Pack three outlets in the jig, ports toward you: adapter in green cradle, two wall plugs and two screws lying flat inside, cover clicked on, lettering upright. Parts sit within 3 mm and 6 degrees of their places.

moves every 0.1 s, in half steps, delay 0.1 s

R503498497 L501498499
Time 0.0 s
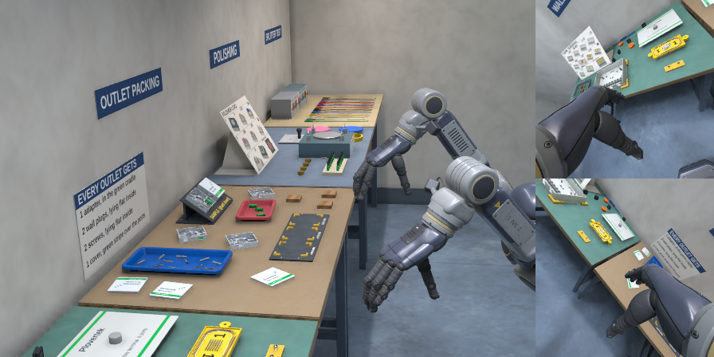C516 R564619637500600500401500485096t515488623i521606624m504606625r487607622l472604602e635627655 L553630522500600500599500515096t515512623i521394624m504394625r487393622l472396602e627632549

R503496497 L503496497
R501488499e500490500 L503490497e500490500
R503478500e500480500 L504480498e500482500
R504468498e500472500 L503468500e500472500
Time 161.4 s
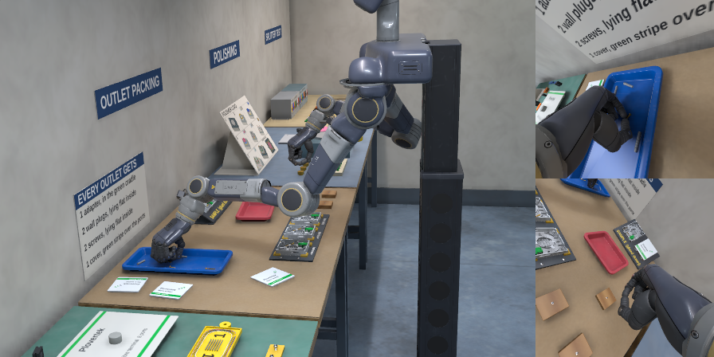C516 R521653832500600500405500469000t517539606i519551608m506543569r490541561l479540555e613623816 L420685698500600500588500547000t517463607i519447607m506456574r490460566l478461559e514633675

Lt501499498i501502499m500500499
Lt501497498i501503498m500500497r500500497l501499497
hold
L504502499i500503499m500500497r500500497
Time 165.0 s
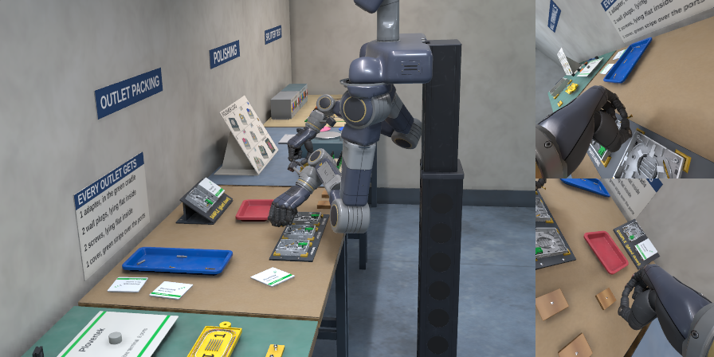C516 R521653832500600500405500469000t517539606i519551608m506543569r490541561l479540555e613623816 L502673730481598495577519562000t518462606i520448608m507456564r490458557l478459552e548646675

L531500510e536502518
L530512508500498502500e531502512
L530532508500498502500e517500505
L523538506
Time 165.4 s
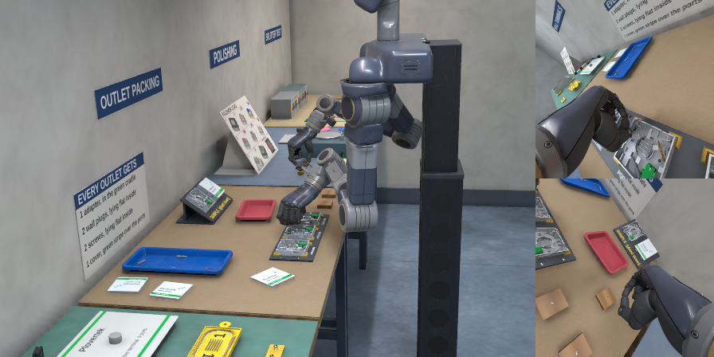C516 R521653832500600500405500469000t517539606i519551608m506543569r490541561l479540555e613623816 L508674733479598494575520563000t518462606i520448608m507456564r490458557l478459552e554647678

L513530502
L504518499
L502508500
hold
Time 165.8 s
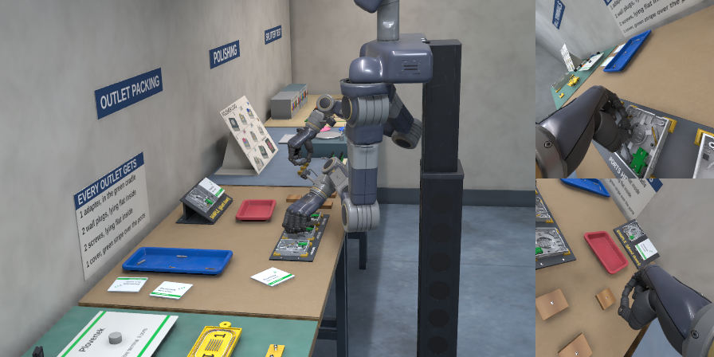C516 R521653832500600500405500469000t517539606i519551608m506543569r490541561l479540555e613623816 L511681734479597493575521563000t518462606i520448608m507456564r490458557l478459552e555647678

hold
hold
Lt500498499i500502498
Lt500501500i500501500
Lt500502500i500498500
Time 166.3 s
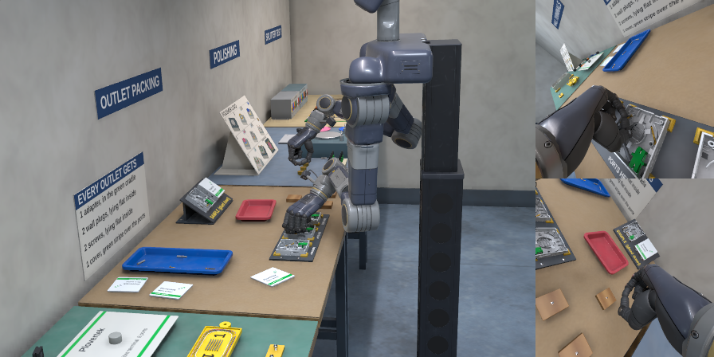C516 R521653832500600500405500469000t517539606i519551608m506543569r490541561l479540555e613623816 L511681734479598493575520563000t518462606i520448608m507456564r490458557l478459552e555647678

Lt500503500i500497500
Lt500504500i500495500
Li499493500m500501504r500501504l500500502
Lt500501500m500500506l500501503
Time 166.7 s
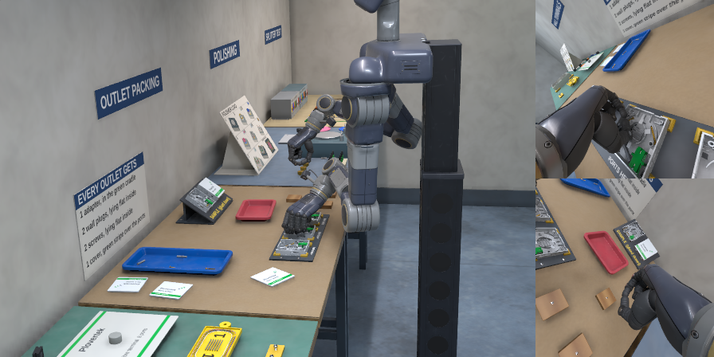C516 R521653832500600500405500469000t517539606i519551608m506543569r490541561l479540555e613623816 L511681734479598493575520563001t517466606i519444608m507456565r490458557l478459552e555647678

Li499495500m500500506
L499488496i499497501m500500505r500500502l501502504
L499470496i499498500m500500504r500500502
L497456496t500501500l501501503e509500506
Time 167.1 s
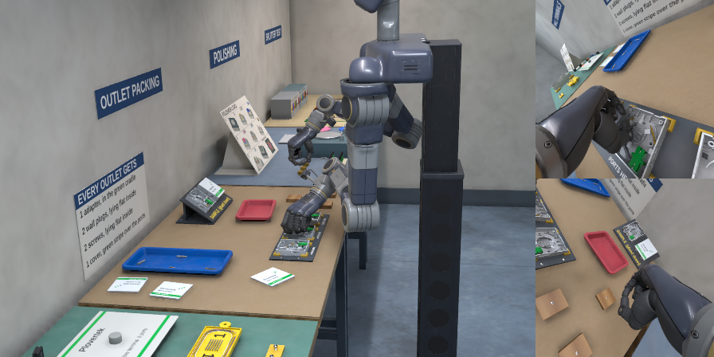C516 R521653832500600500405500469000t517539606i519551608m506543569r490541561l479540555e613623816 L511680734479598493575521563003t517466606i518439608m507457571r490459561l478460555e555647678

L475464478500510500500t500502500i500498500r500500502e517502484
L442482452501522496500t500502500i500499500l500500502
L416496433503530493500r499500502
L409500428503532493500
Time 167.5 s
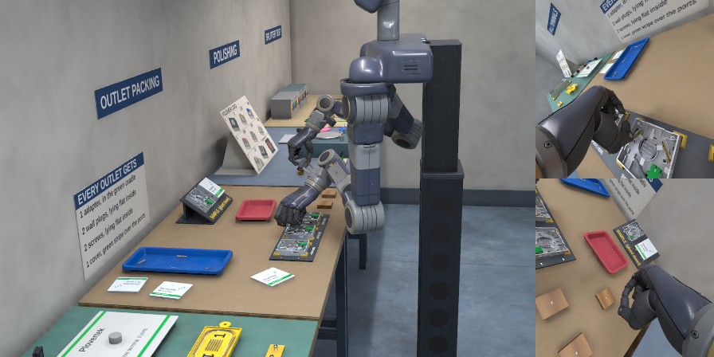C516 R521653832500600500405500469000t517539606i519551608m506543569r490541561l479540555e613623816 L502673727481598496582518554006t517468606i518437608m507456574r490459564l479461559e559647669

L411500428501532494500r500501501
L411500430501532494500r500501501
L411500430501532494500
L411500430499534494500
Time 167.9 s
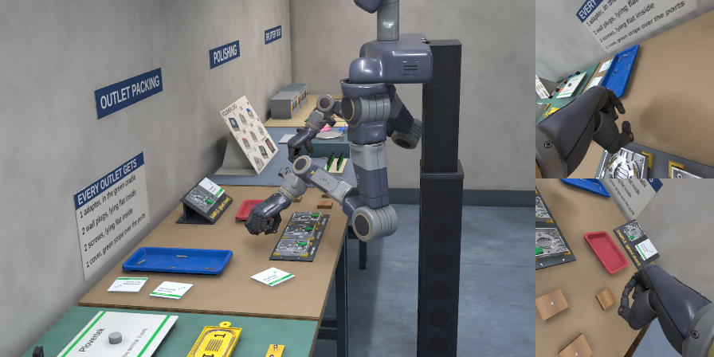C516 R521653832500600500405500469000t517539606i519551608m506543569r490541561l479540555e613623816 L485674714486599500592513536006t517468606i518437608m507456574r490459565l479461560e563646662

L409500430499534494500
L409500428499532494500
L409500428499532494500
L409500430499532494500
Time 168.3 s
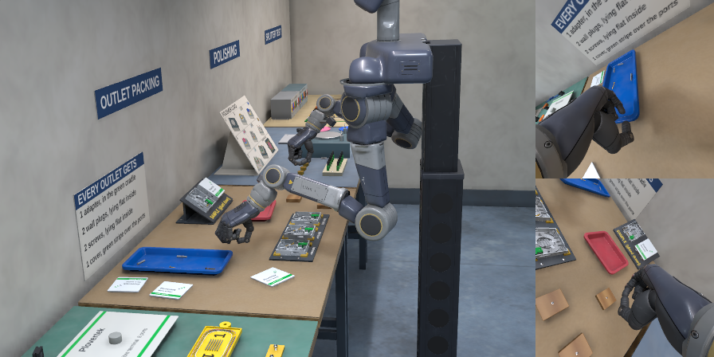C516 R521653832500600500405500469000t517539606i519551608m506543569r490541561l479540555e613623816 L462674696493600501599507509006t517468606i518437608m507456574r490460566l479461560e561647672

L411500431499532494500
L414500435497532494500e399482568
L426498443497528496500
L445498458498520498500
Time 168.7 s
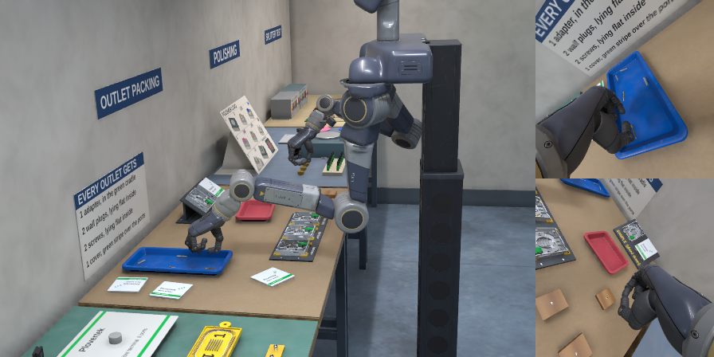C516 R521653832500600500405500469000t517539606i519551608m506543569r490541561l479540555e613623816 L445674684498600501599502488006t517468606i518437608m507456574r490460566l479461560e546645683

L468498473498512498500
L490498490
hold
hold
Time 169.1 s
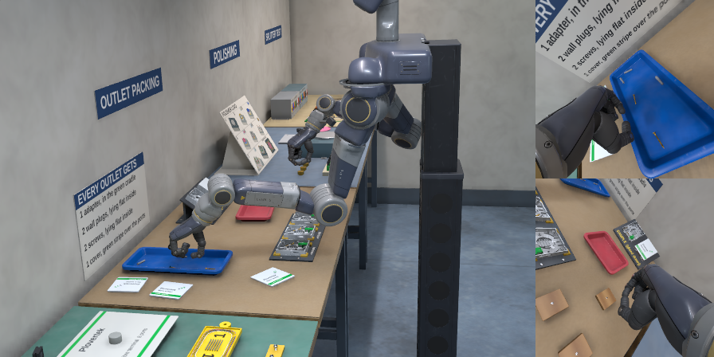C516 R521653832500600500405500469000t517539606i519551608m506543569r490541561l479540555e614623816 L437674678500600500597500477006t517468606i518437608m507456574r490460566l479461560e534642686

L500500500500498502500t500501500i500499500
L487500507500482502500t500508501i499493500
L472500515500466500500i499493500
L462498524500452500500
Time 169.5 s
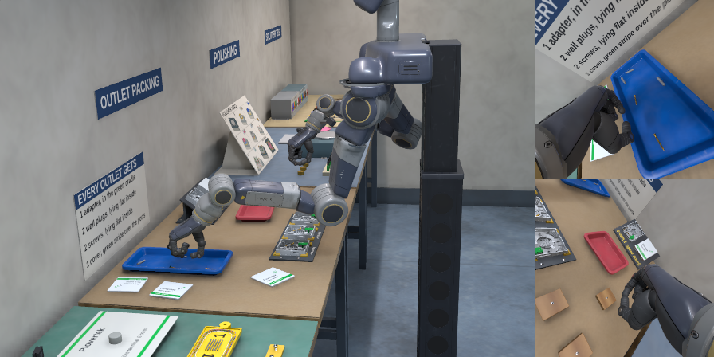C516 R521653832500600500405500469000t517539606i519551608m506543569r490541561l479540555e613623816 L435674679499600500599501486013t517473607i517433608m507456574r490460566l479461560e534641688

L458498526500446500500t500502499
L464498523500454500500
L472498515500466502500
L487498507500482502500t499500500
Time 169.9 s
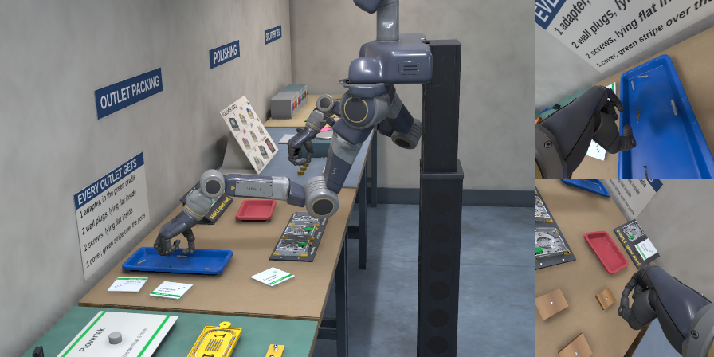C516 R521653832500600500405500469000t517539606i519551608m506543569r490541561l479540555e613623816 L427674684500600500598500521018t517476606i517430608m507456574r490460566l479461560e528637695

L498498500
hold
L502498498500500500500
hold
L502502500
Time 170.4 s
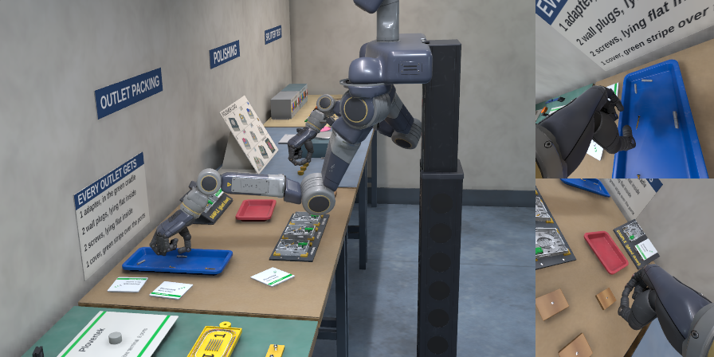C516 R521653832500600500405500469000t517539606i519551608m506543569r490541561l479540555e614623816 L425674685499600500596501526018t517476606i517430608m507456574r490460566l479461560e528636695

L502522502
L503540504500502500500
L502544502
L502540500500502500500
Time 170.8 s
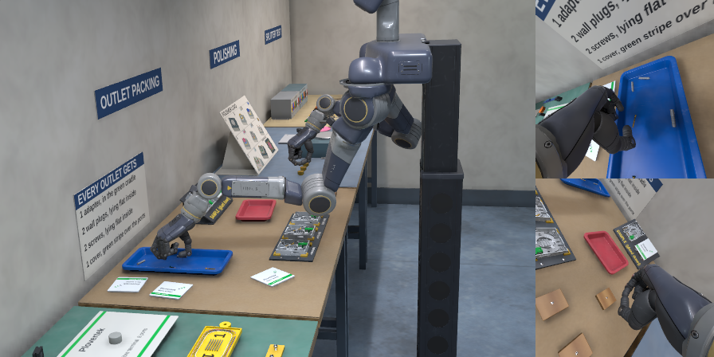C516 R521653832500600500405500469000t517539606i519551608m506543569r490541561l479540555e613623816 L426680686500600500597500525018t517476606i517430608m507456574r490460566l479461560e529637694

L504530499
L502518500
hold
L502502498
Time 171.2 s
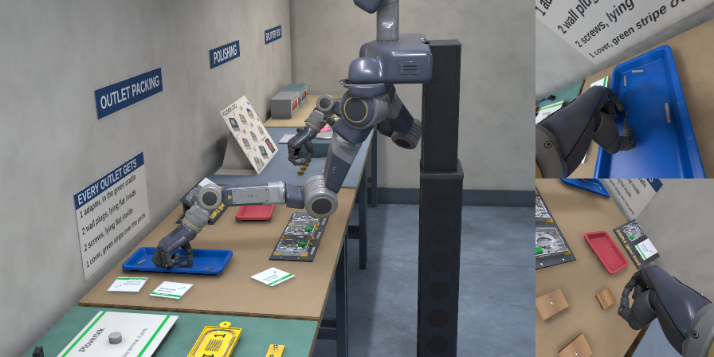C516 R521653832500600500405500469000t517539606i519551608m506543569r490541561l479540555e613623816 L426685686500600500597500525018t517476606i517430608m507456574r490460566l479461560e530638694

Lt501496500i501504500
Lt501495500i501505500
hold
Li500505500
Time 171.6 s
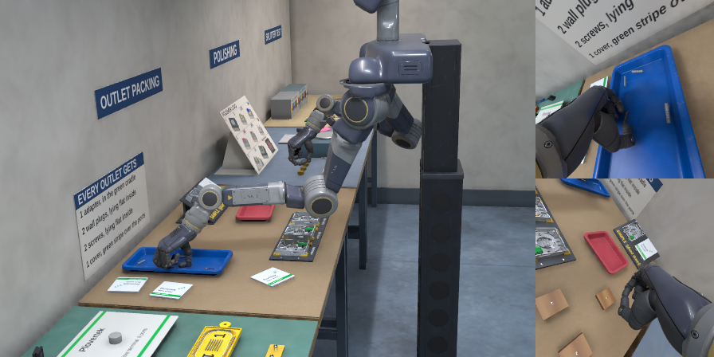C516 R521653832500600500405500469000t517539606i519551608m506543569r490541561l479540555e613623816 L426685686499600500597501525012t517473606i518434607m507456574r490460566l479461560e530638694

Lt500498500i500505500
Lt500498500
Lt500497500i501504500
Lt500497500i500504500
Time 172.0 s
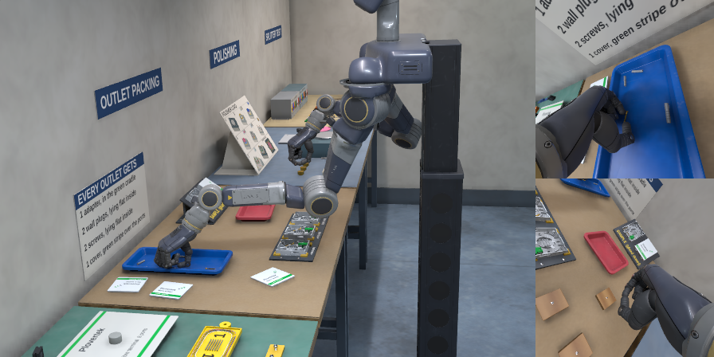C516 R521653832500600500405500469000t517539606i519551608m506543569r490541561l479540555e613623816 L426685686499600500597501525007t517470606i518439607m507456574r490460566l479461560e530638694

Lt500496500i500504500
Lt500496500i500504501
Li500504501
Lt500497500i501504500
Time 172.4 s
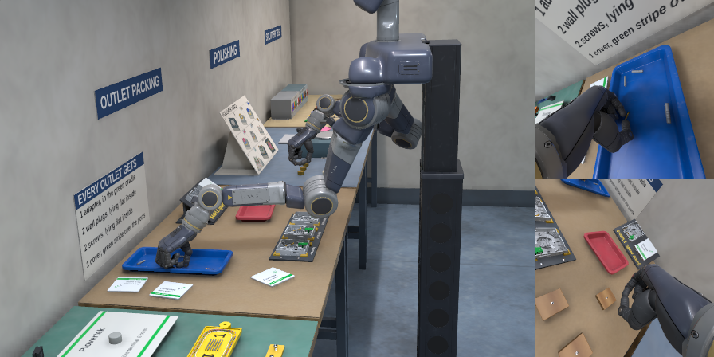C516 R521653832500600500405500469000t517539606i519551608m506543569r490541561l479540555e613623816 L426685686499600500597501525000t518465606i519445608m507457574r490460566l479461560e529638694

Lt500497500i501504500
Lt500497500
Lt500499500i499500500
Lt500500499i500501499
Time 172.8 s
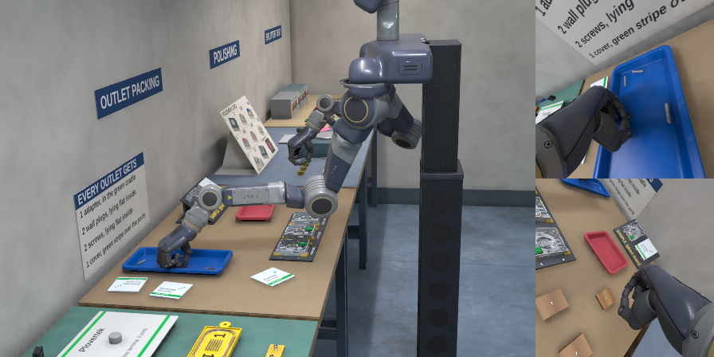C516 R521653832500600500405500469000t517539606i519551608m506543569r490541561l479540555e613623816 L426685686499600500597501525000t517463607i520448608m507457574r490460566l479461560e529638694

Lt500498498i500503498m500500497r500500497l501500498
hold
Lt501497498i501504498m500500497r500500497l501500497
Lm500500497r500500497l501500497
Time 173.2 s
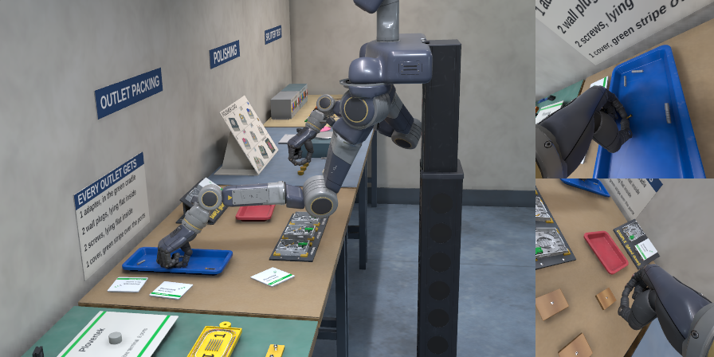C516 R521653832500600500405500469000t517539606i519551608m506543569r490541561l479540555e613623816 L426685686500600500597501525000t517463606i519448607m507456571r490460563l479461557e529638694

Lm500500497
Li500503499m500500497r500500497l500500498
Lm500500497l500499498
L502498500
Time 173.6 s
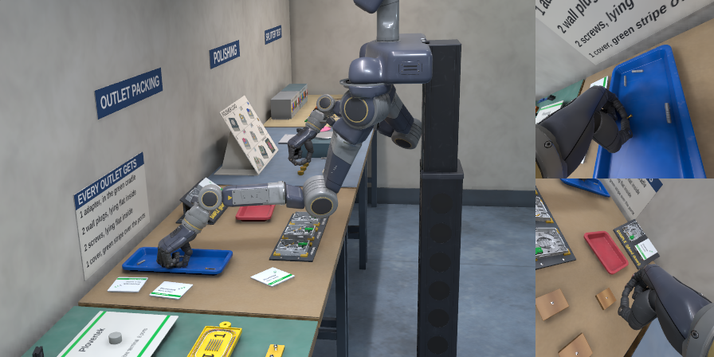C516 R521653832500600500405500469000t517539606i519551608m506543569r490541561l479540555e613623816 L426685686500600500597500525000t518463606i519449607m507456567r490460560l479461555e529638693

L502492498m500499498r500499498l500499499
L502482498t500497499l500499499
L500468498t500498500i501502499r500498499
L500460500m500500501r500499501l500500501
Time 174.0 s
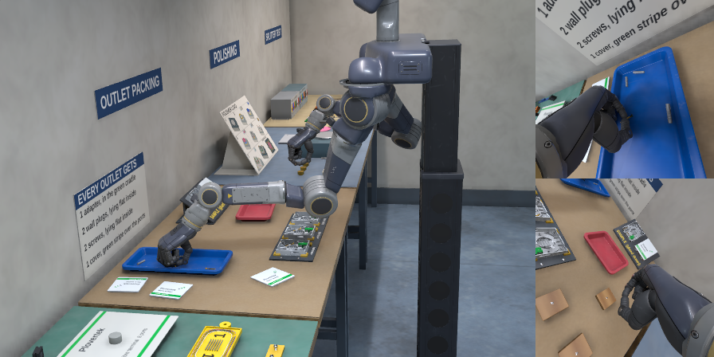C516 R521653832500600500405500469000t517539606i519551608m506543569r490541561l479540555e613623816 L426682686500600500597500525000t518463606i519449608m507455565r490459558l478460553e529637694

L502474500i500502499m500501502
Lr500500502
hold
hold
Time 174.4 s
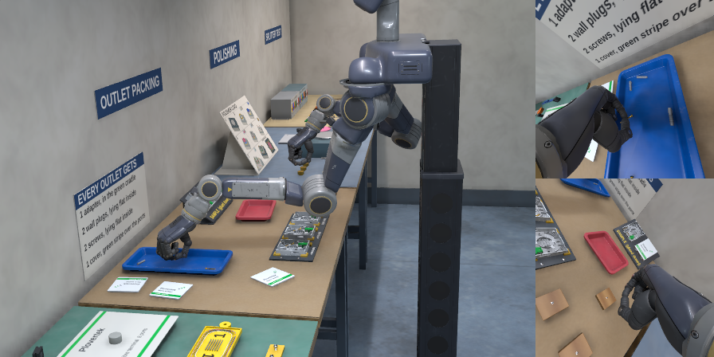C516 R521653832500600500405500469000t517539606i519551608m506543569r490541561l479540555e613623816 L426678686500600500597500525000t518463606i519449608m507456567r490458560l478460554e529637694

L509478506500504500500e506498509
L524458520500510502500
L549468545501518504500
L572490568501528504500
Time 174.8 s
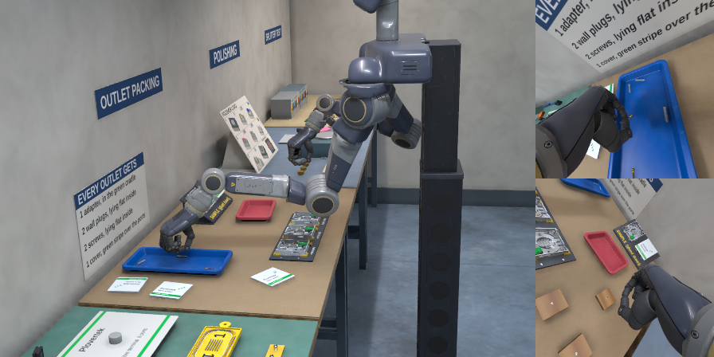C516 R521653832500600500405500469000t517539606i519551608m506543569r490541561l479540555e613623816 L429673689498600500598502520000t518463606i519449608m507456567r490458560l478460554e531638695

L582500578503534504500
L583502580503534504500t500497499i501503498m500500501
L581502580503534506500i501504498
L582500578503534506500m500500499r500500499
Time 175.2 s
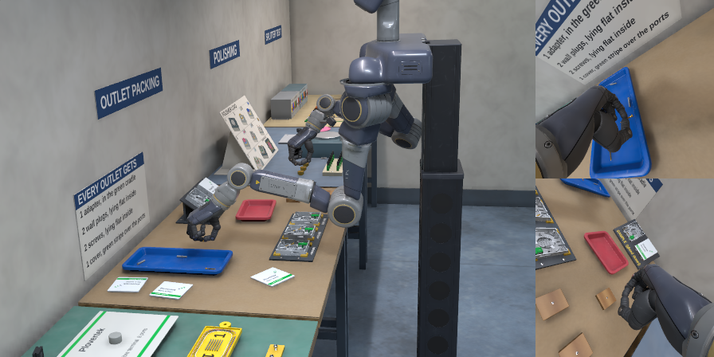C516 R521653832500600500405500469000t517539606i519551608m506543569r490541561l479540555e613623816 L449673709494600502600506492000t518463606i519449608m507456568r490458560l478460554e550645686

L582500578505534503500t500496498i501505497m500499498r500500498l501499499
L583500580505534503500
L583500580505534503500m500499498r500499498l500499499
L583500580505534503500l500500499
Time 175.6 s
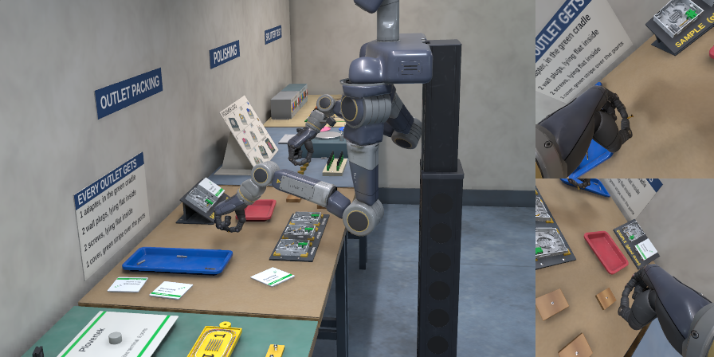C516 R521653832500600500405500469000t517539606i519551608m506543569r490541561l479540555e613623816 L467673727492599506594510467000t518463606i520449608m507455565r490458558l479459553e558647675

L580500578505534503500
L580500578505534503500t500497499i500503498
L580502578504534501500t500498499m500501502r500501501l500500501
L580500578506534501500r500501502
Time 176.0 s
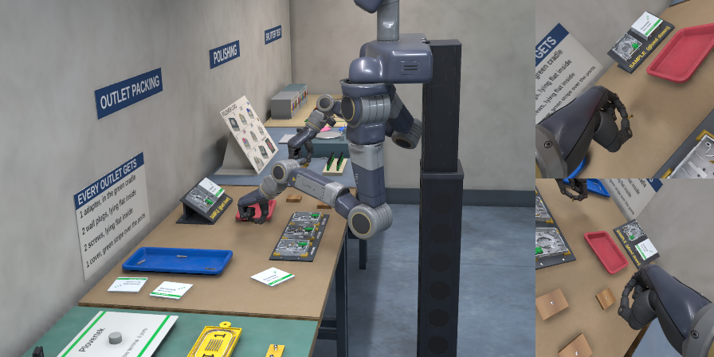C516 R521653832500600500405500469000t517539606i519551608m506543569r490541561l479540555e613623816 L482673743491599511584513447000t518463606i520449608m507455565r490457557l478459552e561647670

L582500578507534503500m500501502l501501502
L582500578507534503500m500500502
L580500576506534501500
L580498576506534501500
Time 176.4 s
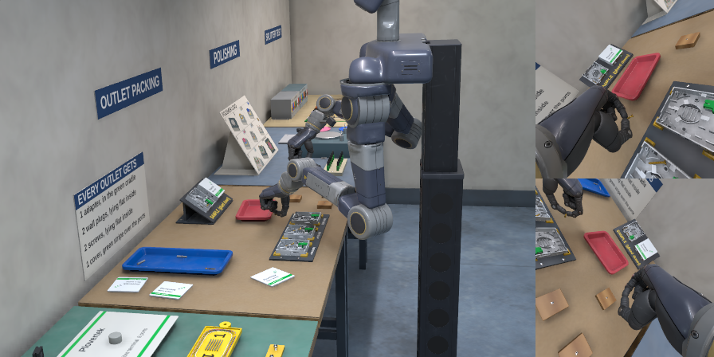C516 R521653832500600500405500469000t517539606i519551608m506543569r490541561l479540555e613623816 L500673761493598517567517428000t518463606i520449608m507456567r490458560l479460554e560647668

L580498576506534501500
L575502573506532501500
L553520551504522501500
L529536525502512500500
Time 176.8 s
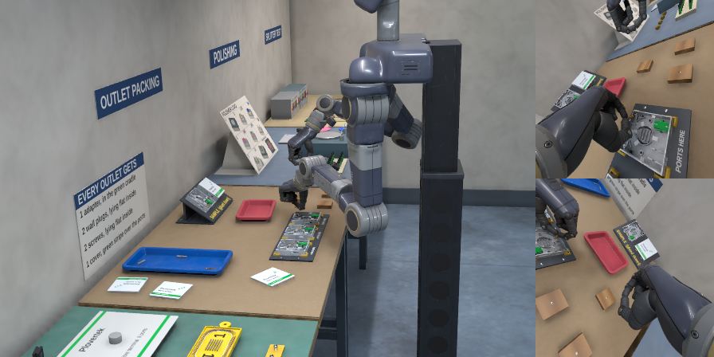C516 R521653832500600500405500469000t517539606i519551608m506543569r490541561l479540555e613623816 L517675779497598521546520414000t518463606i520449608m507456568r490458560l479460554e558647674

L511536506
L504524499
L502512498502500500500
hold
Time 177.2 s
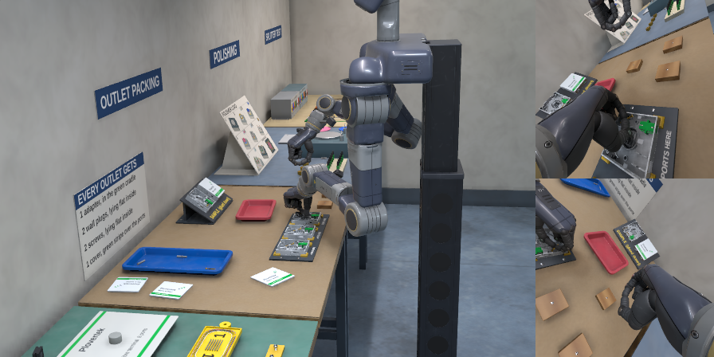C516 R521653832500600500405500469000t517539606i519551608m506543569r490541561l479540555e613623816 L519681780498598522545520413000t518463606i520449608m507456568r490458560l479460554e558647673

hold
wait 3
L501498496
hold
hold
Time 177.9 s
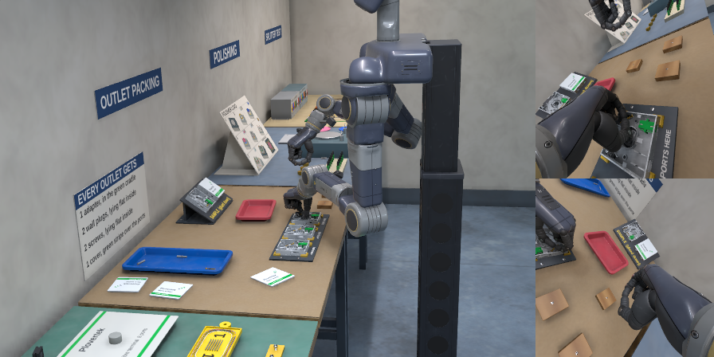C516 R521653832500600500405500469000t517539606i519551608m506543569r490541561l479540555e613623816 L519681780498597522545521413000t518463606i520449608m507456568r490458560l479460554e558647673

hold
Lt500499500i500502499
Lt501500500i500501500
Lt500502500i500498500
Lt500503500i500497500
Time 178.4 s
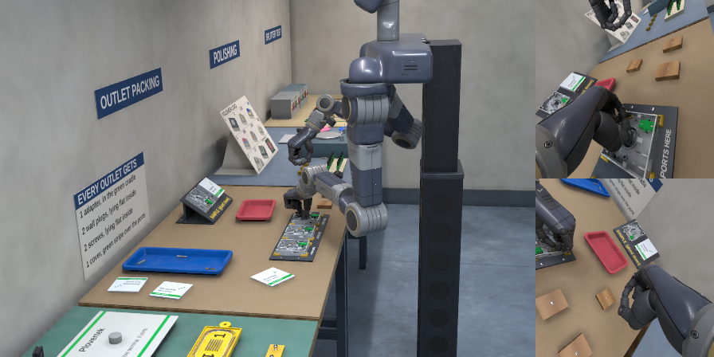C516 R521653832500600500405500469000t517539606i519551608m506543569r490541561l479540555e613623816 L519681779498597522545521413000t518464607i519449608m507456568r490458560l479460554e558647673

Lt500504500i500495500
Li499492500m500500503r500500502l500500502
L502500498t500501500m500500504r500502503l500501503
Lm499500505r500502503l500502503
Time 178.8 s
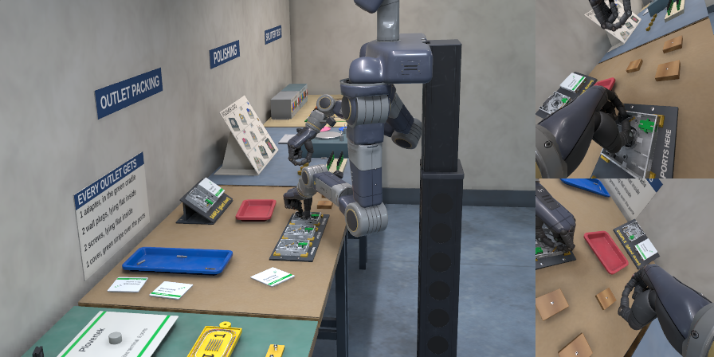C516 R521653832500600500405500469000t517539606i519551608m506543569r490541561l479540555e613623816 L519681780498597522545521413004t518467607i519441608m507456571r490459562l479460556e558647673

L502482498r500501503l500501502
L502452498l500500502
L481442483498496500500t499508501i498492499m500500501r500500502
L445458456493486497500t498515500i497484499
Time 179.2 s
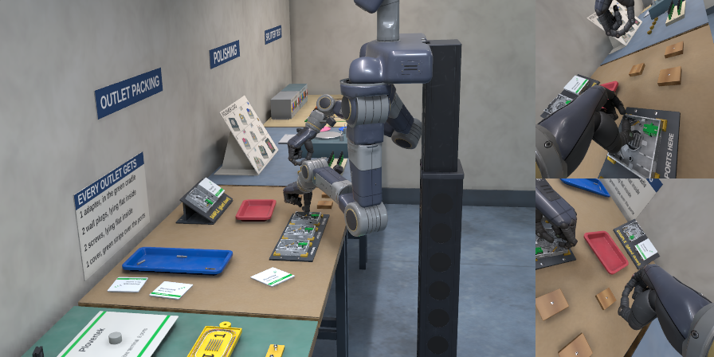C516 R521653832500600500405500469000t517539606i519551608m506543569r490541561l479540555e613623816 L518675779498597522545521413005t518467607i518439608m506456574r490460564l479461558e558647673

L418476436491480496500t497519508i497477510r500500502
L409488430489478496500t498519515i498479518l500500501
L407496428489478496500t500522515i499482514e500498520
L407498428489478496500t502515509i500490506
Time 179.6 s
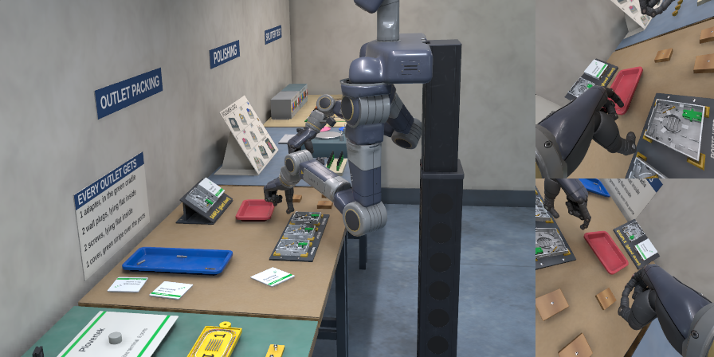C516 R521653832500600500405500469000t517539606i519551608m506543569r490541561l479540555e613623816 L500670765498599515558513420041t515490619i515411623m506456574r490460566l478461559e558647675

L409498428489478494500t500508503i500494501
L406496426489476494500t499503500
L406496426489476494500
L406498426491478494500
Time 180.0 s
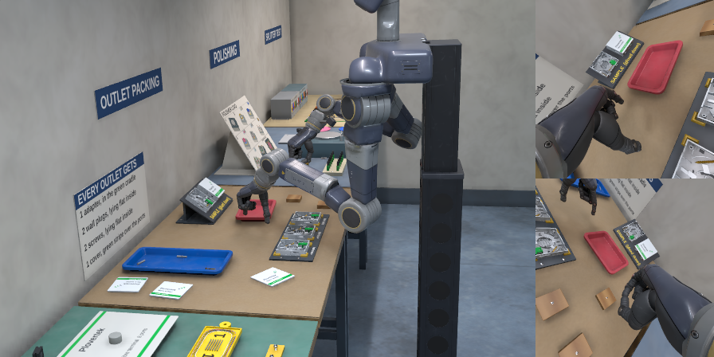C516 R521653832500600500405500469000t517539606i519551608m506543569r490541561l479540555e613623816 L480670750501600507572504430058t515502624i515403625m506456574r490460566l478461560e555646682

L406498426491478494500t500501500
L406496426491478494500
L406496426491478494500
L406496426490476492500
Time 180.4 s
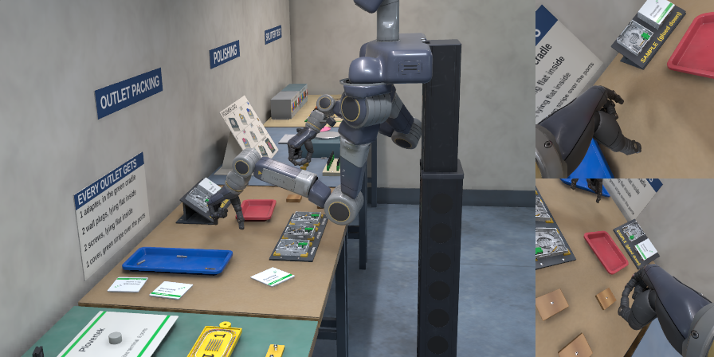C516 R521653832500600500405500469000t517539606i519551608m506543569r490541561l479540555e613623816 L459670733507600501582495443059t515504624i515403625m506456574r490460566l478461560e546643691

L404496427492476491500
L404496427492478491500
L406496426492478491500e416454518
L406496426493478493500e414448508
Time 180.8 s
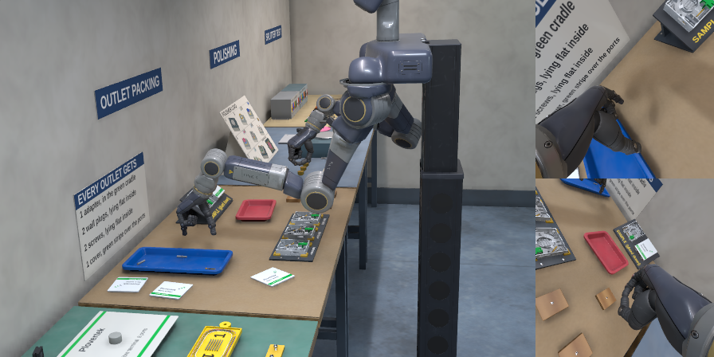C516 R521653832500600500405500469000t517539606i519551608m506543569r490541561l479540555e613623816 L438669717515599496590485459059t515504624i515403625m506456574r490460566l478461560e529636697

L407496428495478493500
L409496428494478491500
L420498436495480493500
L440498451495486497500
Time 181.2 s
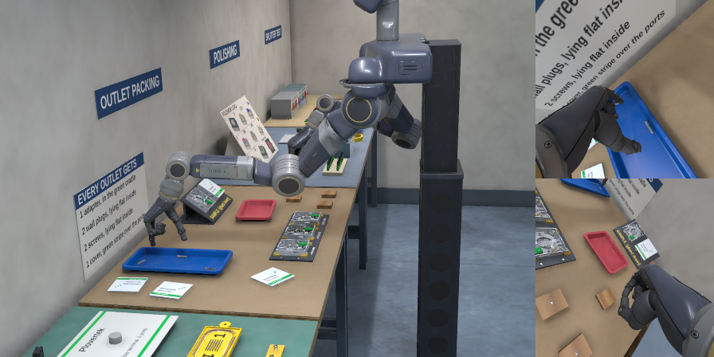C516 R521653832500600500405500469000t517539606i519551608m506543569r490541561l479540555e614623816 L418669702523597495594476475059t515504624i515403625m506456574r490460566l478461560e509622696

L464498470498492498500
L488498488
L500498498
hold
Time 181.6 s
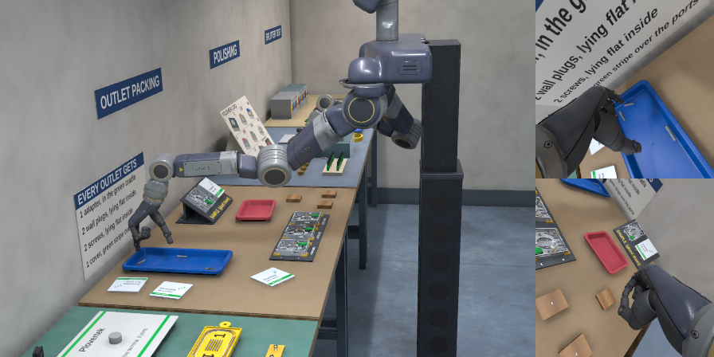C516 R521653832500600500405500469000t517539606i519551608m506543569r490541561l479540555e614623816 L411668696525597495595474480059t515504624i515403625m506456574r490460566l478461560e499614691

hold
L504522497500504500500
L503544495500506500500
L503540495500504500500
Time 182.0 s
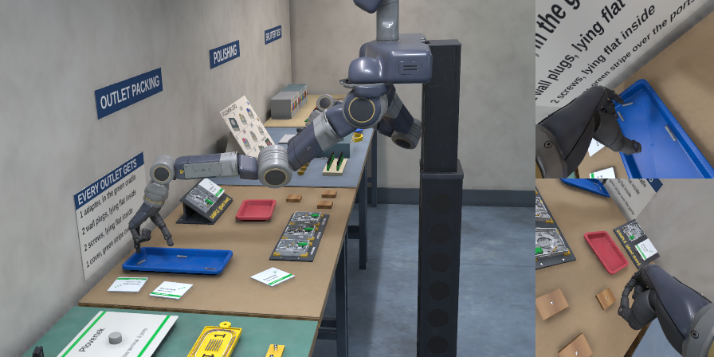C516 R521653832500600500405500469000t517539606i519551608m506543569r490541561l479540555e614623816 L411672696525597494594474479059t515504624i515403625m506456574r490460566l478461560e499614691

L503522495
L507510497
L511504496
L518502497
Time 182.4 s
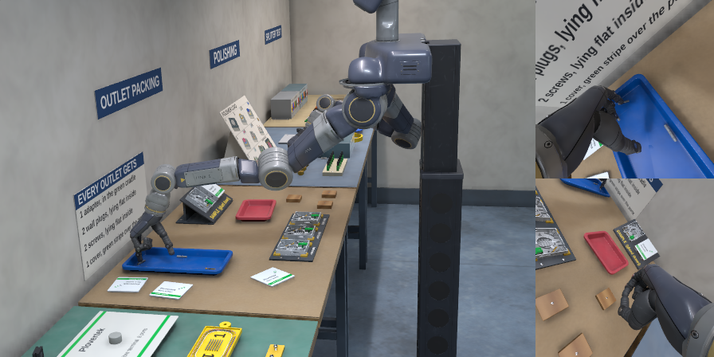C516 R521653832500600500405500469000t517539606i519551608m506543569r490541561l479540555e614623816 L412676696525597494594474478059t515504624i515403625m506456574r490460566l478461560e500616690

L522502496
L523502494
L525502493i501501500
L521500494
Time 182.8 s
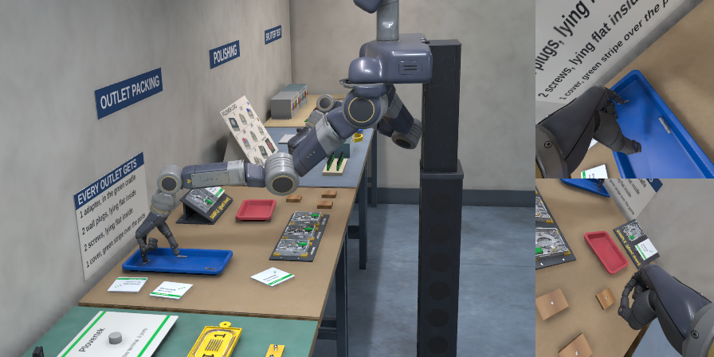C516 R521653832500600500405500469000t517539606i519551608m506543569r490541561l479540555e614623816 L416677695524597494594475478059t515504624i515403625m506456574r490460566l478461560e505621691

L517494495500500500500t500495500i501505500
L511480496504500511500t500491498i500511493
L507468497506500523500t500488491i500513488
Rt501503499i501497499 L507470497508500531500t500487484i500513484
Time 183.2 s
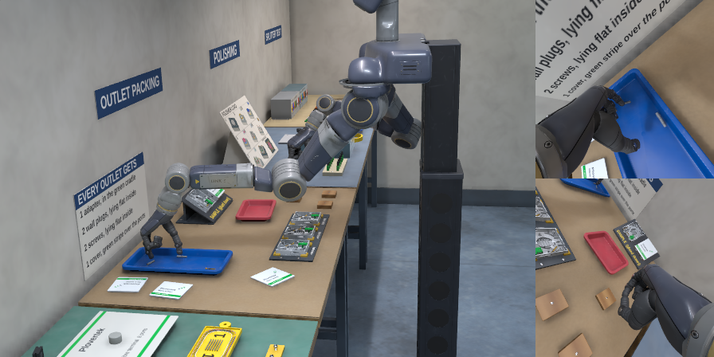C516 R521653832500600500405500469000t517539606i519551608m506543569r490541561l479540555e614623816 L418674694518598496596481477046t515496623i515413622m506456574r490460566l478461560e509624692

L507480497508500533500t501490485i501510489
Rt500502499i500498499 L506490497504500522500t501489491i501510495
Rt500502499 L502496498502500508500t501489496i501509498
Lt501491499i501505500
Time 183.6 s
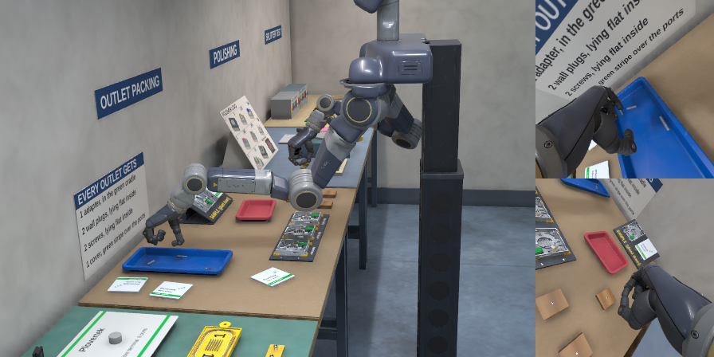C516 R521653832500600500405500469000t517540606i519551608m506543569r490541561l479540555e614623816 L419670694500600500597500477024t516481607i517428608m506456574r490460566l478461560e519632692

Lt500498500i500503500
Lt500501500
Lt500501500
Rt501501499i501499499 L498500498500502500500t501497500i501505500
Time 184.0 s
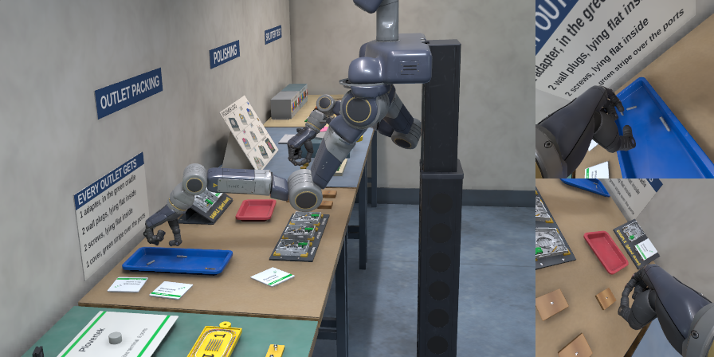C516 R521653832500600500405500469000t517540606i519551608m506543569r490541561l479540555e613623816 L418670694500600500597500477018t517477607i517432608m506456574r490460566l478461560e519632692

L476506501500510500500t501496500e470478502
L452514503500518500500t501495500i501505500
L443516503502520500500i500502500
Rt500502499 L451514501500518500500t500497500
